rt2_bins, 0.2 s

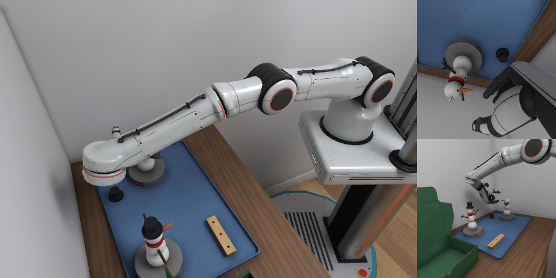R 811 77 198, 20 -98 -10, 22 14 -96, 34, tips 21 30 180, 24 107 182, 8 63 124, -14 57 94, -30 55 85. Base. Camera 544 743 814, -2 -74 -67, -100 2 1

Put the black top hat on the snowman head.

0 128 128 128 128 128 128 19 128 108 123 134 148 125 129 175 150 128 128 128 128 128 128 128 128 128
